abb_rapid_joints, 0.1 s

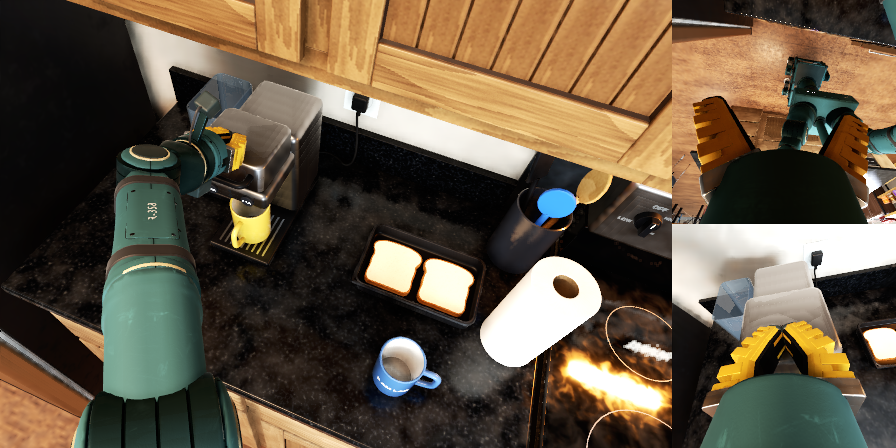R joints -40 59 -6 65 -84 38 91, 741 170 311, 89 -1 -45, -1 -100 -1, 0. L joints 14 -6 23 81 -18 107 3, 369 283 552, 0 0 -100, 0 -100 0, 87. Torso joints 186. Camera 310 -134 820, 56 14 -81, 36 -93 9
T_ROB_R: MoveAbsJ [-39.8,58.6,-6.4,65.1,-84.3,38.3,90.8], vmax, fine, tool0;
T_ROB_R: g_MoveTo 0.0;
T_ROB_L: MoveAbsJ [14.5,-6.4,23.2,81.1,-18.1,107.0,3.5], vmax, fine, tool0;
T_ROB_L: g_MoveTo 87.0;
Set_torso [186.3];

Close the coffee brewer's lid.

T_ROB_R: MoveAbsJ [-40.0,59.2,-7.2,65.9,-85.5,37.5,92.9], vmax, fine, tool0;
T_ROB_L: MoveAbsJ [14.5,-6.3,23.2,81.1,-18.2,107.0,3.5], vmax, fine, tool0;
